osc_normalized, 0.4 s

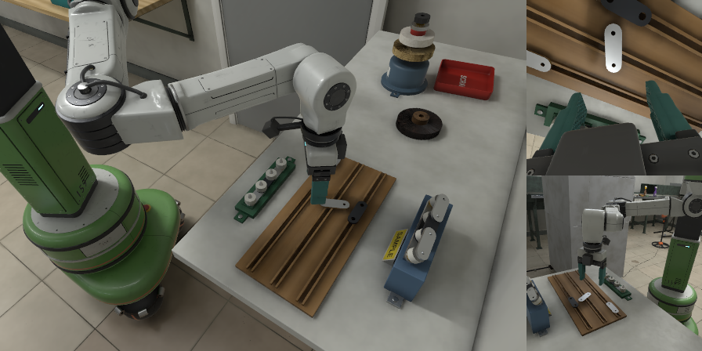R 779 -291 79, 0 0 -100, 6 -100 0, 72. Base. Camera 728 -751 593, -8 68 -73, 100 7 -5

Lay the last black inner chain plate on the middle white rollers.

[0.375, -0.105, -0.008, 0.010, 0.009, -0.787, -0.53, 0.000, 0.000, 0.000]
